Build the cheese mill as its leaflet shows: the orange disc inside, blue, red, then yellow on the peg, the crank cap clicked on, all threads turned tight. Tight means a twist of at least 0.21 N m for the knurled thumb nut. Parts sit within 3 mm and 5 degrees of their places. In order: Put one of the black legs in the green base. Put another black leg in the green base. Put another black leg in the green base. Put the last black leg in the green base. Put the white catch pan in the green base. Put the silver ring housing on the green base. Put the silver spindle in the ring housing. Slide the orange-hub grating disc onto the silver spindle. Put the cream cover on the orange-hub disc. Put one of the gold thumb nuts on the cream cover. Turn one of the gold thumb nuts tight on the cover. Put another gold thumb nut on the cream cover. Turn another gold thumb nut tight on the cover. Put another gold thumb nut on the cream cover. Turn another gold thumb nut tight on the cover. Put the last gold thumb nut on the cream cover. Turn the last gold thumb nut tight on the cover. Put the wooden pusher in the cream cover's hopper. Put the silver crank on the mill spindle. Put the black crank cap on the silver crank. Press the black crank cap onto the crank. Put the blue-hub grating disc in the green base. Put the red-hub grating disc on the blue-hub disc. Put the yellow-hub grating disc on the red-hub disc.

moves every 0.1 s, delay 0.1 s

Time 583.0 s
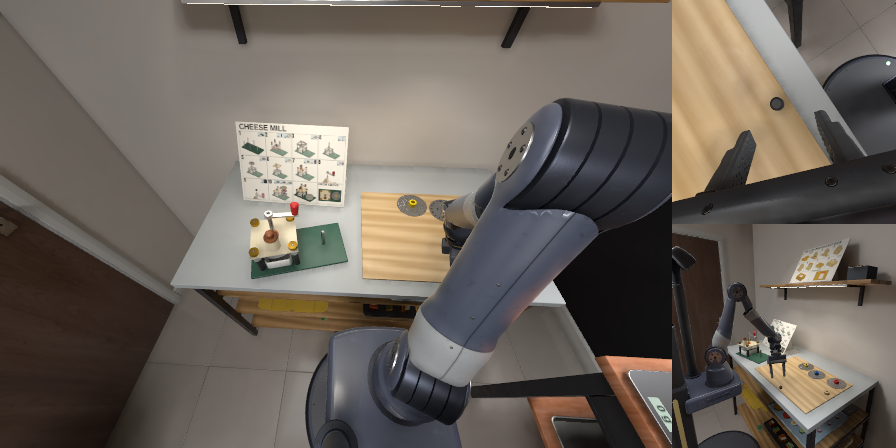C552 R596657328535593487469499405064e555533291

R511504499
R504501500500499499500
hold
hold
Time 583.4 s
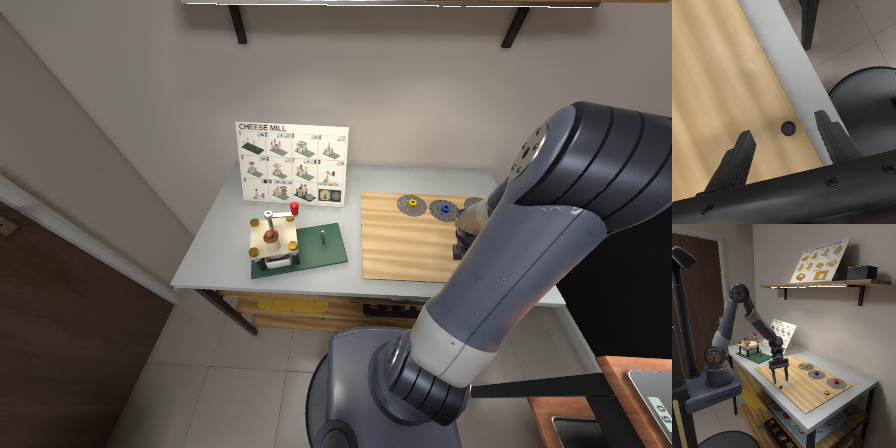C552 R602659328536593490476499403064e558534292

hold
hold
R499500500
R498500500
hold
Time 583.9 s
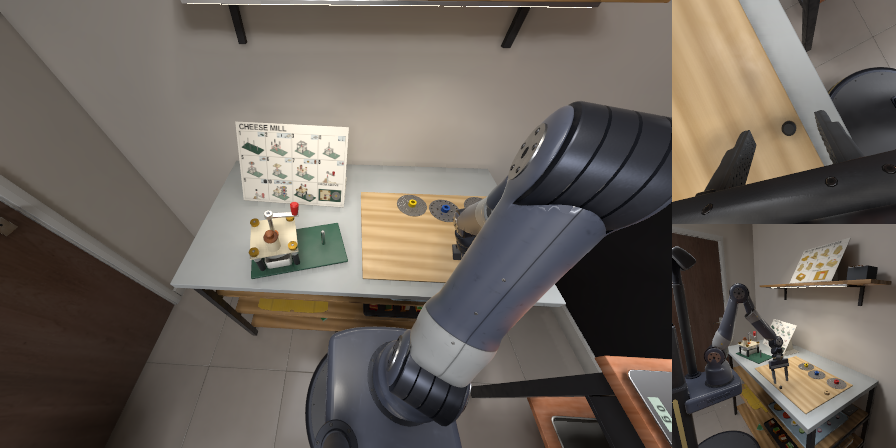C552 R602659328536593490476500403064e558534292

hold
hold
R501506499500500500469
R502513498
R501517498
